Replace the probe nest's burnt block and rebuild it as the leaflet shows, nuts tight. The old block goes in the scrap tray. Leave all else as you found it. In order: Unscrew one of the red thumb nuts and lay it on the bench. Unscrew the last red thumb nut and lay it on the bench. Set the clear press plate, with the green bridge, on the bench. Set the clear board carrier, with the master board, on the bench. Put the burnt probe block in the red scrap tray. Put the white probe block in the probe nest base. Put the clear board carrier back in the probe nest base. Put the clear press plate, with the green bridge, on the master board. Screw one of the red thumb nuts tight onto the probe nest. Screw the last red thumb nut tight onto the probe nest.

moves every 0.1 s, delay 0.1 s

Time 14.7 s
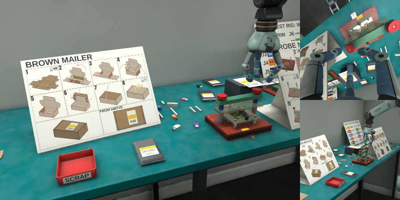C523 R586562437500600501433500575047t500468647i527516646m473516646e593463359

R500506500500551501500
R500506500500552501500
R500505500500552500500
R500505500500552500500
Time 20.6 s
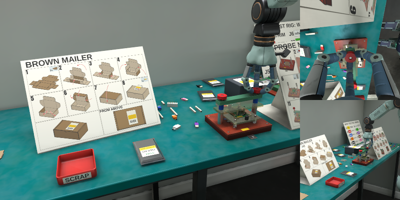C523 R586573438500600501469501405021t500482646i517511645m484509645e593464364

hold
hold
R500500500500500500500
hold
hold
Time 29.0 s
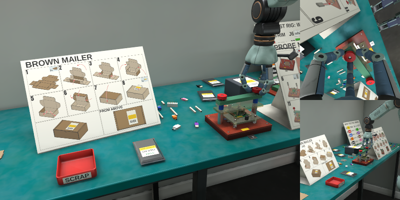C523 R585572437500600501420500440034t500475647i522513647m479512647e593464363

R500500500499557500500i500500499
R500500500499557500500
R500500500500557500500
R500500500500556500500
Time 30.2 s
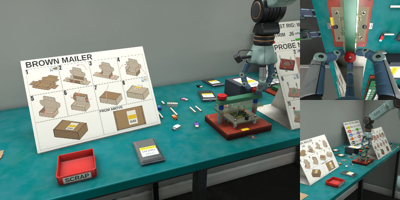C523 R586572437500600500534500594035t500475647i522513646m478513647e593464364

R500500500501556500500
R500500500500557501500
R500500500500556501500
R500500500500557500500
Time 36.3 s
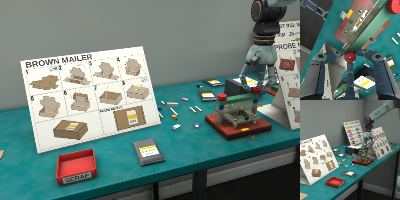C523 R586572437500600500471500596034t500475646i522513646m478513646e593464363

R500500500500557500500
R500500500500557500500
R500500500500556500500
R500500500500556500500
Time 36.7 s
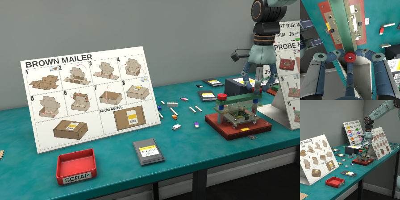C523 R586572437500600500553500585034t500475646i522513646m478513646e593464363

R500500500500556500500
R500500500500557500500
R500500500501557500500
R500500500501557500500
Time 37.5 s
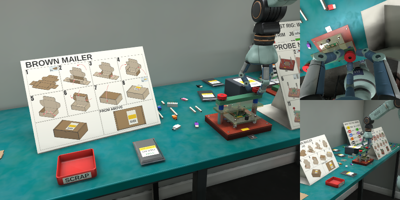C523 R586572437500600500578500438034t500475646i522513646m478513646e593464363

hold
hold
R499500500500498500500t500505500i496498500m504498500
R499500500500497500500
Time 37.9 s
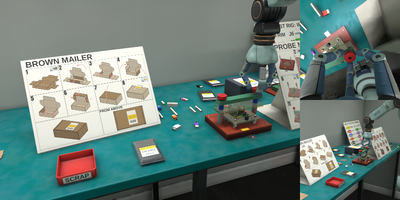C523 R586572437500600500571500430034t500475646i522513646m478513646e593464363

R500500500500497500500t500505500i496497500m504498500
R500500500500492500500t500505500i500499500m504498500
R500500500500474500500t500499500i501500500m504498500
R500500499500454500500t500502499i497498499m502498499
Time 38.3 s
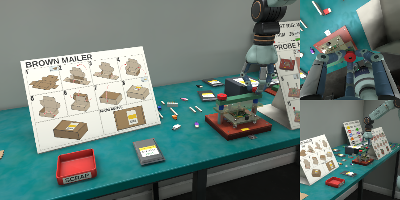C523 R585572437500600500576500435026t500480647i519512647m482511647e593464363

R500500499500445500500t500507497i490494496m509495496
R500500500500444500500t500513494i484491492m514493492
R500500501500443500500t500513494i484489491m516493491
R500500501500443500500m516494491
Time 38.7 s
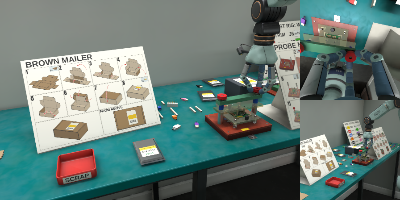C523 R585572437500600500600500505023t500481646i518511646m483508646e593464363

R500499501500443500500m517495492
R500499501500443500500i486488492
R500499501500443500500
R499499501500444500500
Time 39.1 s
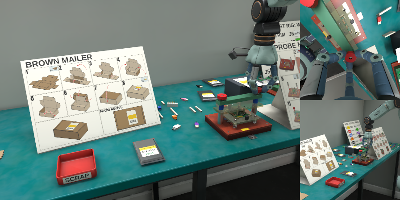C523 R586572437500600500562500579022t500482646i517511646m483508646e593464363

R499499501500443500500
R499499501500443500500
R499499500500443500500
R498499500500444500500i486488492m517496492
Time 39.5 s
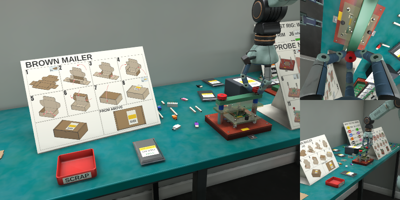C523 R586572437500600500481500598022t500482646i517511646m483508646e593464363

R498499500500443500500
R498499500500443500500
R498499499500444500500
R498499499500443500500
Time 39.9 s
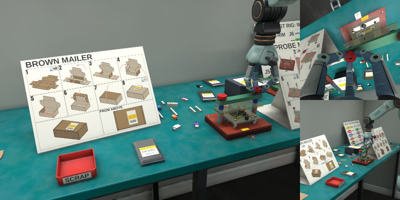C523 R586572437500600500414500551022t500481646i517510646m483508646e593464363

R499499499500443500500m518497492
R499499499500443500500
R499500498500444500500
R499499498500443500500
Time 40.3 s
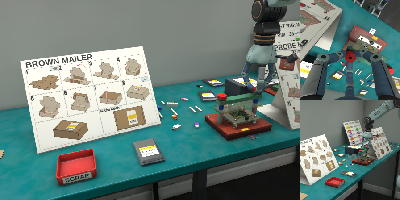C523 R586572438500600500405500469022t500481646i518510646m483509646e593464363

R499499498500442499500
R500500498500447499500
R500499498500467500500
hold
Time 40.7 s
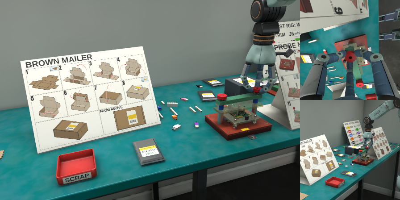C523 R585572438501600500460501408022t500481646i518510646m484509646e593464363

R501500499500498500500
hold
hold
R501499498499502500500t500509496i488491494m512497494
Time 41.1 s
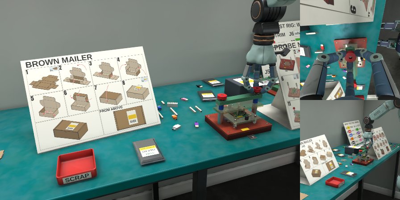C523 R585572438500600501470501405022t500481646i518510646m484509646e593464363

R501499498499503500500t500503499i496497498m504499498
R501500499500504500500t500499500i501501500m499501500
R501500499500508500500t500497500i503502500m497502500
R501500499500527500500t500496500i503502500m497502500
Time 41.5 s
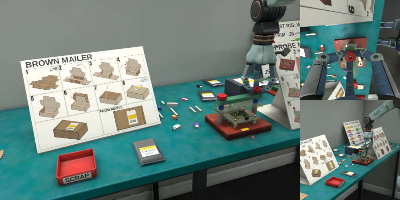C523 R585572437500600500467500406025t500480646i519510647m483509646e593464363

R500500499500547500500
R500500499500556500500
R500500500500556500500t500499500m498501500
R500500500500556500500t500499500
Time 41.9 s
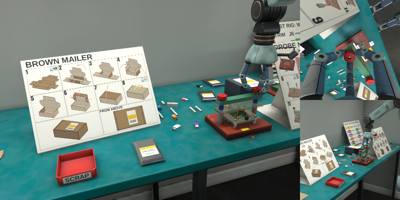C523 R586572437500600500420500440032t500476646i522512647m480511646e593464363

R500500500500557500500
R500500500500557500500t500499500i500501500m499501500
R500500500500556500500
R500500500500557500500
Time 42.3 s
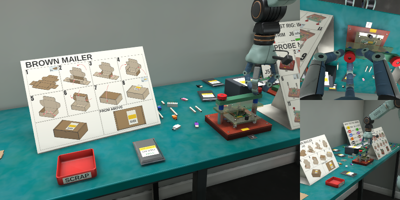C523 R586572437500600500402500520034t500475646i522512647m479512646e593464363

R500500500500556500500
R500500500500557500500
R500500500500557500500
R500500501500556500500
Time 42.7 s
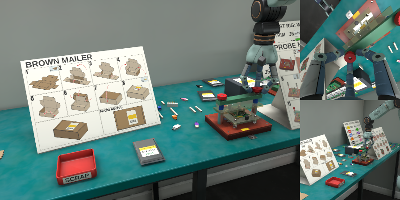C523 R586572437501600500451500587035t500475646i522513647m478513646e593464363

R500500500501557500500
R500500500501557500500
R500500500500557500500
R500500500500557501500
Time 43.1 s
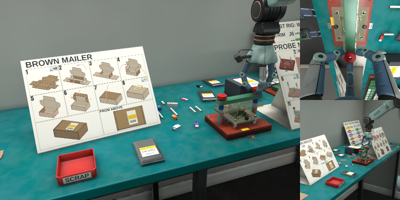C523 R586572437501600500533500594035t500475646i522513647m478513646e593464363

R500500500500556500500
R500500500500557500500
R500500500500557500500
R500500500500557500500
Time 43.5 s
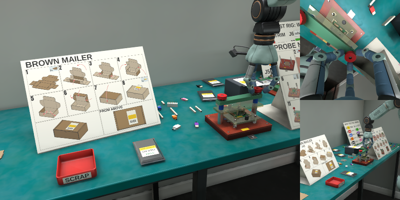C523 R585572437500600500593500537035t500475646i522513647m478513646e593464363

R500500500500557500500
R500500500500557500500
R500500500500553500500
R500500500500533500500
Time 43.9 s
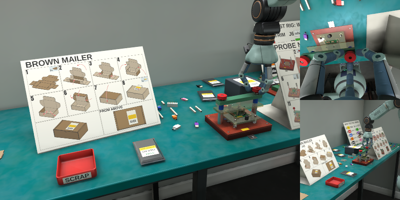C523 R586572437500600500589500454035t500475646i522513647m478513646e593464363

R500500500500512499500
hold
hold
R500500500500499500500t500505500i496497500m503498500
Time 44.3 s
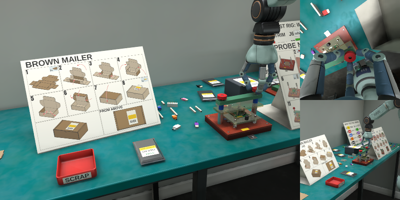C523 R586572437500600500572499430035t500475646i522513647m478513646e593464363

R500500500500498501500
R500500500500497501500t500505500i496498500m503498501
R500500500500492500500t500505500i499500500m503498501
R500500500500473500500t500500499m504498500
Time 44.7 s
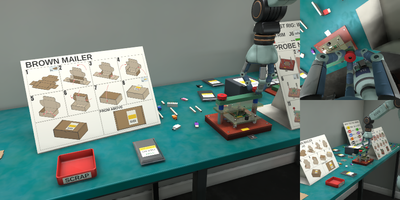C523 R586572437500600500573500432028t500479647i520511647m481511646e593464363

R500500499500454500500t500499500m505497500
R500500499501445500500t500504498i496497498m504498498
R500500500501443500500t500511496i490493495m509496495
R500500501500443500500t500514495i484490492m516493491
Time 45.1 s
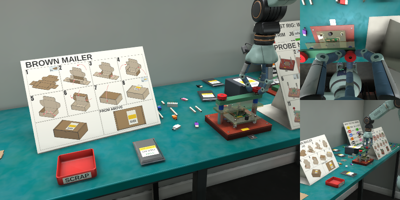C523 R585572437500600500599500483026t500479647i519512647m482508647e593464363

R500499501500443500500t500513494i483489491m517492490
R500499501500443500500
R500499501500444500500m518493491
R500499501500443500500m518494491
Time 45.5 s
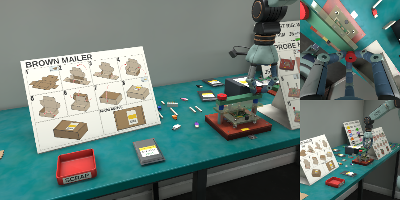C523 R586572437500600500577500563022t500482646i517512646m482507646e593464363

R499499501500443500500
R499499501500443500500
R499499501500443500500t500512495m518495492
R499499501500443500500
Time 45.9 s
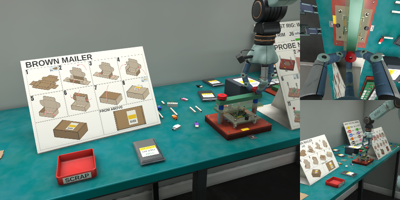C523 R586572437500600500504500600022t500482646i517512646m482507646e593464363

R498499500500442500500
R498499500500443500500
R498499500500444500500i486488492m519495491
R498499500500444500500
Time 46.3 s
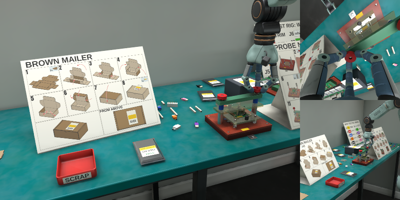C523 R586572437500600500426500568022t500482646i517512646m482507646e593464363

R498499499500443501500
R498499499500443501500
R499499499500443500500
R499499498500443500500
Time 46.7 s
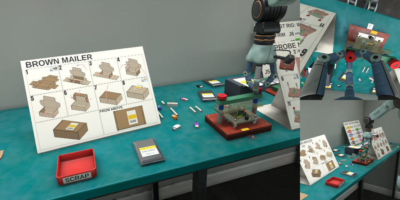C523 R586572438500600500401500490022t500482646i517511646m483507646e593464363

R499499498500443500500
R499499498500443500500
R500499498500447500500m518496491
R500499498500467500500
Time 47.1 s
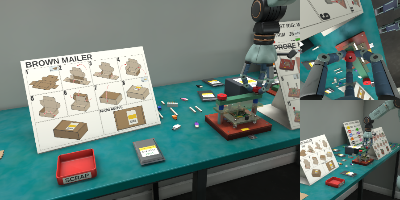C523 R585572438500600500443500418022t500481646i517511646m483507646e593464363

hold
hold
Rt500513493i484490491
R500500500500500500500
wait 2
